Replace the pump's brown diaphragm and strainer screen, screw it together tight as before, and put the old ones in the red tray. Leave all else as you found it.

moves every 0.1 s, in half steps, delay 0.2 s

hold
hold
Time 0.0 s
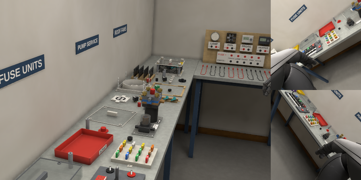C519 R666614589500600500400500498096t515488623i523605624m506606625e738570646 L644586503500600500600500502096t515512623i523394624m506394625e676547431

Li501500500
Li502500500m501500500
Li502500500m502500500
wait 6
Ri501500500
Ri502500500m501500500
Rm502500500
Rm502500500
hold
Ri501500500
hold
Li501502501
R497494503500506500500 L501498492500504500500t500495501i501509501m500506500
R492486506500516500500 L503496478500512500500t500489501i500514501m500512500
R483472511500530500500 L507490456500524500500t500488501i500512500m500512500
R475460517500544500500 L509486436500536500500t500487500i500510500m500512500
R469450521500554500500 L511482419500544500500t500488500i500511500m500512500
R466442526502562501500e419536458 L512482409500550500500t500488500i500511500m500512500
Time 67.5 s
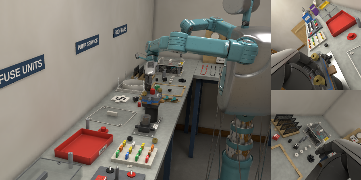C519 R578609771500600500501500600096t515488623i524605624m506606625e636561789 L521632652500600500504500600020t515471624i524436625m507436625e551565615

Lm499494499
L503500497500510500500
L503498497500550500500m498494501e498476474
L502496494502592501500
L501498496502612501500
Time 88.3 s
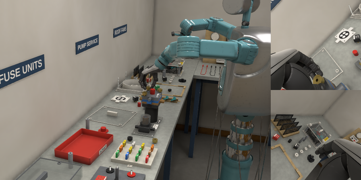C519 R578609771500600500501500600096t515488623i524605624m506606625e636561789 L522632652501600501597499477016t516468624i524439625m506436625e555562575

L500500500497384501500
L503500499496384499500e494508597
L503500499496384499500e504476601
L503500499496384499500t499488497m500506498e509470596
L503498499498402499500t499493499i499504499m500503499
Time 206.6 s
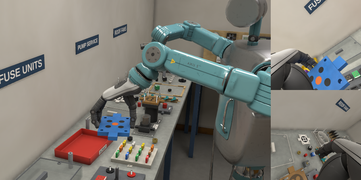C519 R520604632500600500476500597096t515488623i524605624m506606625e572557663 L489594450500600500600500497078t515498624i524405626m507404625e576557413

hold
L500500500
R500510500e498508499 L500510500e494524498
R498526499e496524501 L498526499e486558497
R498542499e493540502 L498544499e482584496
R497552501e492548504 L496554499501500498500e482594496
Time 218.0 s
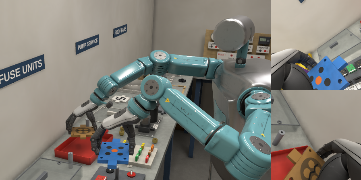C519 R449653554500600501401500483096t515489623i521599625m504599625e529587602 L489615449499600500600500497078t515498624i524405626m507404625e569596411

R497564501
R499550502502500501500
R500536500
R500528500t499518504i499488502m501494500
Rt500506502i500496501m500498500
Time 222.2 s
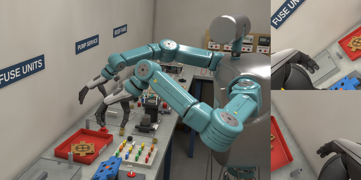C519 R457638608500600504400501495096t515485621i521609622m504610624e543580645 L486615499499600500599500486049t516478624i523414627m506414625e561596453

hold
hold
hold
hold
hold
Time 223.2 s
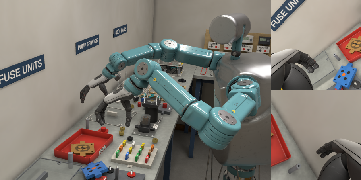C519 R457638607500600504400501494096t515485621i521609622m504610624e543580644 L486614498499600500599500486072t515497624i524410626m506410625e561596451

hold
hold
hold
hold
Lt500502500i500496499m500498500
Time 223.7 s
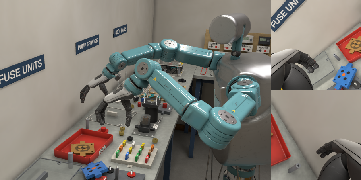C519 R457638607500600504400501494096t515485621i521609622m504610624e543580644 L486614498499600500599500486072t515497624i524410626m506410625e561596451

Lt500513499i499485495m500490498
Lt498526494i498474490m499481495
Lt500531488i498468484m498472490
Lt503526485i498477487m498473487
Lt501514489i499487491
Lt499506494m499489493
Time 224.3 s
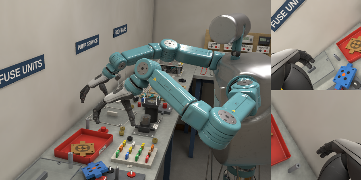C519 R457638607500600504400501494096t515485621i521609622m504610624e543580644 L486615498499600500599500486096t514521619i522384616m505391620e561596451

Lt499502496m500494496
Lt500499500i500500501m500500501
L497508503501506498500t500492507i500506506m500508507
L493516508501514496500t500488509i500512510m500512510
L485532514503526492500t500489508i500514510m500513509
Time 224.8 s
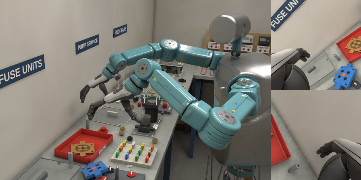C519 R457638607500600504400501494096t515485621i521609622m504610624e543580644 L486615498499600500599500486096t515536607i521371607m504371609e561596451

L478544520503538491500t500492505i500513509
L474558525505548487500i500506504m500506504
L471564530503556484500t500497502i500504503m500504503
L470570532501558484500t500497502i500502501
L470574532499558485500t500499500i500504501m500502500
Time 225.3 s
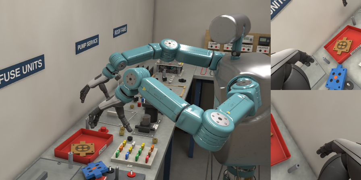C519 R457638607500600504400501494096t515485621i521609622m504610624e543580644 L482624502507600501591494460096t515521618i521387621m504386621e557599454

L470576532496558486500t500505497i500501500
L472576533494558485500t500498501
L474572531494552487500m500499500
L478566526493544489500t500496502
L484554516494532494500
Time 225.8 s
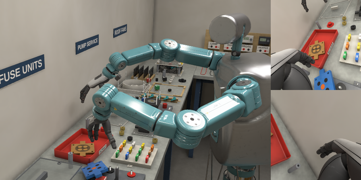C519 R457638607500600504400501494096t515485621i521609622m504610624e543580644 L474643510521597493557482420096t515521618i521390622m504389622e541606471

L490542509497520497500
L494526504498510499500
hold
hold
hold
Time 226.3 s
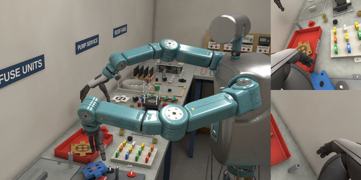C519 R457638607500600504400501494096t515485621i521609622m504610624e543580644 L471656514524596483532476409096t515517620i521389621m504388622e533608485

L502512494
L504524493
L506532494
L508532494
L508530494
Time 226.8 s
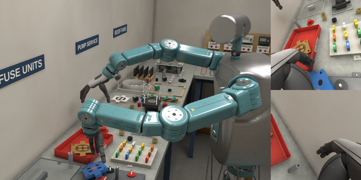C519 R457638607500600504400501494096t515485621i521609622m504610624e543580644 L471659513524596483532476409096t515517620i521389621m504388622e534609485

L506524496
L504518495
L503514497
L503510499
hold
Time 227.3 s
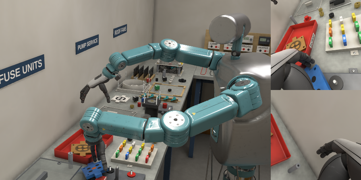C519 R457638607500600504400501494096t515485621i521609622m504610624e543580644 L473665512524596483532476409096t515517620i521389621m504388622e535613483

hold
L500500500t500497502i500503502m500503502
Lt500492504i500509504m500508503
Lt500487504i500514504m500512503
Lt500488502m500512501
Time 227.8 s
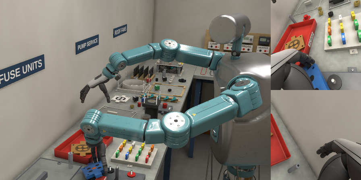C519 R457638607500600504400501494096t515485621i521609622m504610624e543580644 L473667512524596483532476409096t515516621i521390622m504390624e536613483

Lt500495501i500501500m500498499
Lt501483504i499507502m500499500
Lt501470504i499516504m500505501
L500500500t501469503i499520504m500509501
Lt501466502i499528504m500515501
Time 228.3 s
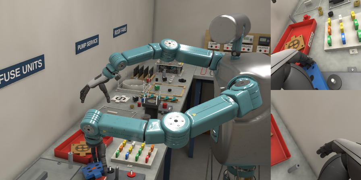C519 R457638607500600504400501494096t515485621i521609622m504610624e543580644 L473667512524596483533476409096t515508624i521396624m504396625e536614483

hold
hold
Lt501465502i500526503
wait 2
L501496498
L501490496
L503482497e502486488
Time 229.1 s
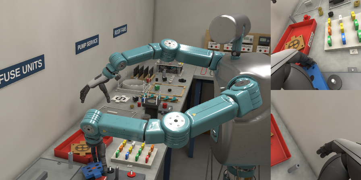C519 R457638607500600504400501494096t515485621i521609622m504610624e543580644 L473667512524596483532476409095t515508624i521398625m504398625e536613483

L505474498
L505468498
L506462496
L508458496
L508460496
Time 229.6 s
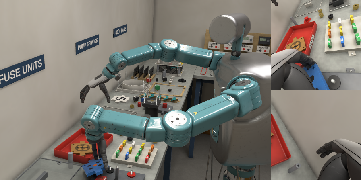C519 R457638607500600504400501494096t515485621i521609622m504610624e543580644 L474662511524596483533476409095t515509624i521398625m504398625e536611480

L506466496
L503472497
hold
hold
L500500500
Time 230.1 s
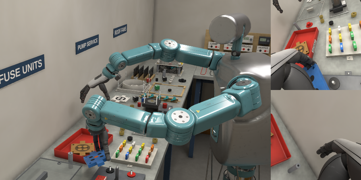C519 R457638607500600504400501494096t515485621i521609622m504610624e543580644 L476652510524596483533476409095t515509624i521398625m504398625e537608478

hold
hold
L501480498
L503458497499500502500
L509430492502498505500
L516410484508498509500
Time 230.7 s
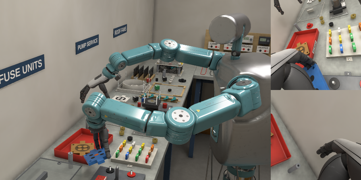C519 R457638607501600504400501494096t515485621i521609622m504610624e543580644 L476649510524596483532476409095t515509624i521398625m504398625e537607477

L527394471512498515500
L538392462514498520500
L541402459516498522500e555474432
L538420462514498520500
L529442470511498517500
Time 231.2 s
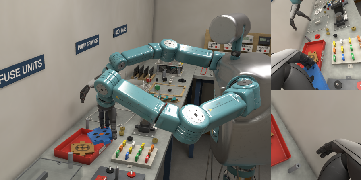C519 R457638607501600504400501494096t515485621i521609622m504610624e543580644 L482625504511599492537488408095t515509624i521398625m504398625e544601467

L522464480509498511500
L510484489
L503496497502500501500
hold
hold
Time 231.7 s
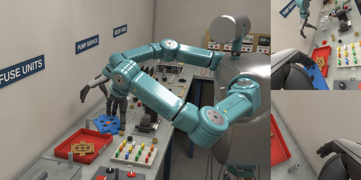C519 R457638607500600504400501494096t515485621i521609622m504610624e543580644 L488614498500600500539500408095t515509624i521398625m504398626e554597456

L500498500
B500496498
B498485493
B496470486
B494457479
B493448475
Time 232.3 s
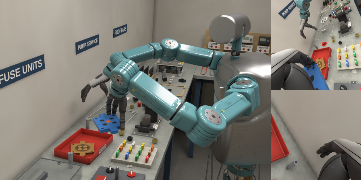C519 R458638612501600504400501496096t515485621i521609622m504610624e544580647 L487614503500600500537500407095t515509624i521398625m504398626e553597460

B493445474
B493448476
R501500498 B494456479
B496469485
B498484492
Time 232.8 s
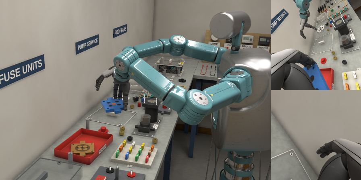C519 R471638657501600504400501505096t515485621i521609622m504610624e559580681 L490613545500600500528499404095t515509624i521398625m504398626e551597493

hold
hold
hold
hold
hold
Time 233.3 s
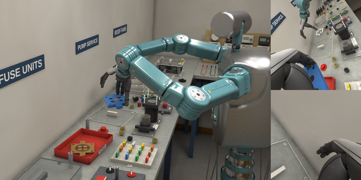C519 R474638665501600504400501507096t515485621i521609622m504610624e565580691 L491614554500600500526500404095t515509624i521398625m504398626e551597504

hold
R501500503t500499500i500501500m500501500 Lt502464502i499524503m500512500
R504504520500502500500t500497498i500503498m500503498
R507508542500506500500
R511514572497510501500
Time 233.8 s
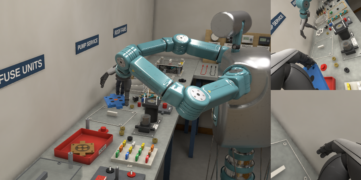C519 R474638666501600504400501507096t515484621i521610622m504610624e565580691 L491614554500600500526500404095t515509624i521398625m504398625e551597504

R518520597497514501500
R521528617497518501500e529504569
R522536626497518501500e530508565
R522544628497518501500e532520562
R521552624497518501500e527528551
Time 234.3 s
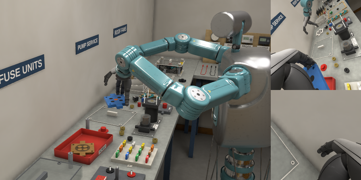C519 R478643689500600502402500519096t515482619i521612621m504613622e569581705 L491614554500600500526500404095t516509624i521398625m504398625e551597504

R519562606499516502500
R513566585499512502500
R510560552499508502500
R504546525
R501526509
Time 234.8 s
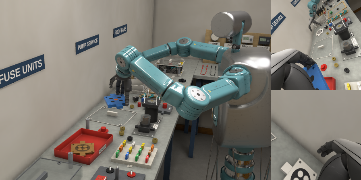C519 R483658717499600500405499532096t515482619i521612620m504613622e576589717 L491614554500600500526500404095t516509624i521398625m504398625e551597504

hold
hold
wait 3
R499500497
hold
hold
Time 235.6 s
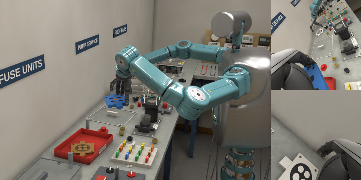C519 R483663718498600500406498533096t515482619i521612620m504613622e576593717 L491614554500600500526500404095t516509624i521398625m504398625e551597504

hold
R499514496
R500530494 Lt500464502i499525503
R499540496500498500500
R499540497t500501501i500499501m500497502
R500536500t500506504i500494504m500492504
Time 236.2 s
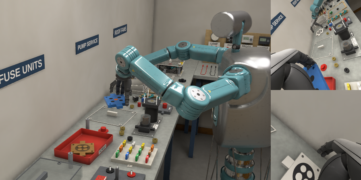C519 R483666717499600500406499533096t515482619i521612620m504613622e575594717 L491614554500600500526500404095t515509624i521398625m504398625e551597504

R500530500t500510505i500490505m500488503
R500518500t500511504i500487504m500488502
Rt500505501i500494501m500501500
Rt500506502i500498501m500500501
Rt500515503i500494502m500497501
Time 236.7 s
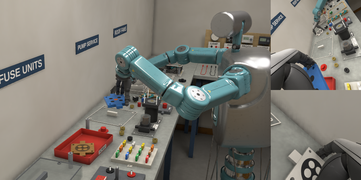C519 R482674717498600500405498532096t515489623i521603625m504603625e574600715 L491614554500600500526500404095t515509624i521398625m504398625e551597504

Rt500522504i499488503m500494501
Ri499487503
Rt501523503i499483503m500490500
hold
hold
hold
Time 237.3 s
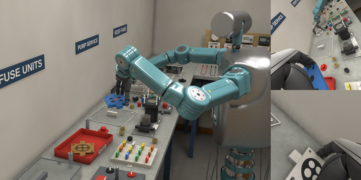C519 R482674717498600500405498532096t515492624i521602625m504602625e574600715 L491614554500600500526500404095t515509624i521398625m504398625e551597504

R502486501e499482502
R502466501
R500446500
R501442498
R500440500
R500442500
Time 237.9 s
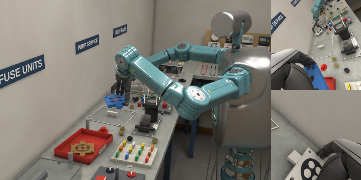C519 R483668717498600500405498532096t515491624i521602625m504602625e575595716 L491614554500600500526500404095t515509624i521398625m504398625e551597504

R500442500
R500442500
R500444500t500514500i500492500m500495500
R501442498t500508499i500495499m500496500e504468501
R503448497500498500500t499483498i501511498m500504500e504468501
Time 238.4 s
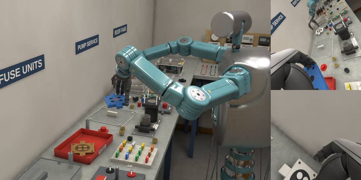C519 R483653717498600501405498532064t516512627i520587628m504594625e577587719 L491614554500600500526500404095t515509624i521398625m504398625e551597504

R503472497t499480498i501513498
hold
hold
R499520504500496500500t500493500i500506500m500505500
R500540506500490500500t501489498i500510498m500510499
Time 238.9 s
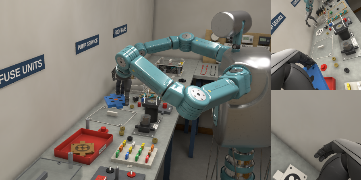C519 R483643717498600501405498531081t515500625i521595626m504596625e578581719 L491614554500600500526500404095t515509624i521398625m504398625e551597504

R501568511500486500500t500485495i500513495m500515496
R501584511500486500500i500509496
R501576509500490500500t500494497i500508496m500506498
R501554504500494500500i500506497
R502528501
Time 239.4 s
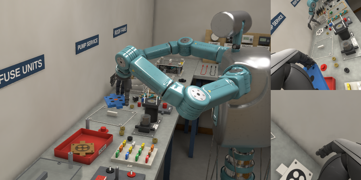C519 R483656719499600500403499523096t515484621i521606624m504611622e578590720 L491614554500600500526500404095t515509624i521398625m504398625e551597504

R500510500
hold
hold
hold
R500514500
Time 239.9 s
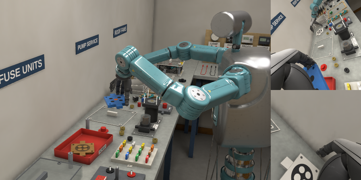C519 R483663719499600500402499521096t515482620i521608623m504612622e577595719 L491614554500600500526500404095t515509624i521398625m504398625e551597504

R500530500e492512491
R498540499
R500540500t500502502i500496502m500497502
R501538498t500508504i500493502m500491503
R500530500t500513504m500488503
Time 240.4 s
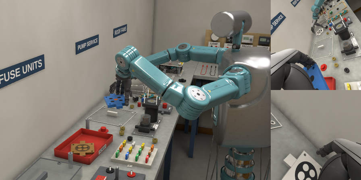C519 R483669719499600500402499520096t515482620i521608623m504612622e576597718 L491614554500600500526500404095t515509624i521398625m504398625e551597504

R500518500t500513503i500493501m500488502
Rt500502501i500496501m500502500
Rt500510503i500489502m500501500
Rt500522505i500483503m500497501
Rt501529504i500480502m500493501
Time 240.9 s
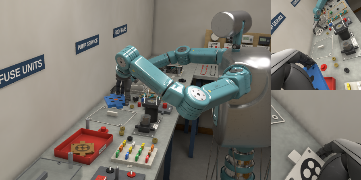C519 R483674719498600500402498521096t515489623i521601625m504603625e575601716 L491614554500600500526500404095t515509624i521398625m504398625e551597504

Lt500465502i500525503m499512500
R500506500t502529504i499477502m500492501
hold
Rt503529504
hold
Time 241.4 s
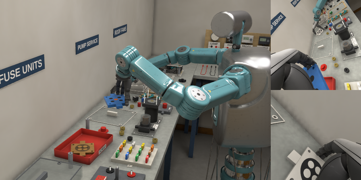C519 R483674719499600500402499521096t514491624i522600625m504602626e575601716 L491614554500600500526500404095t515509624i521399625m504398625e551597504

hold
R502502501
R500498500
R500490500
R501482498
R500472500
R500470500
R500478500
